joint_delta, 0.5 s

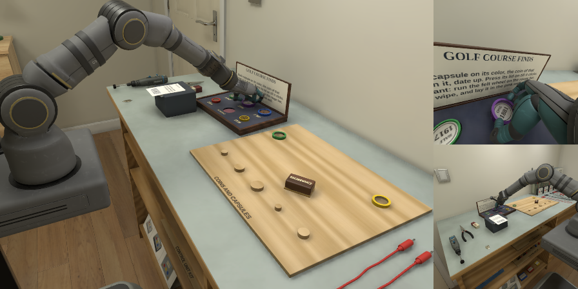R joints -9 53 14 72 105 -28 -53, 689 164 30, 35 38 -86, 74 -68 1, 27, tips 13 13 91, 13 67 92, 5 38 54. Torso joints 529. Base. Camera 145 -716 456, 37 78 -50, 90 -43 0

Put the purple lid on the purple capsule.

R506534540436554422385501t500499500i500501500m500500501 B500500500
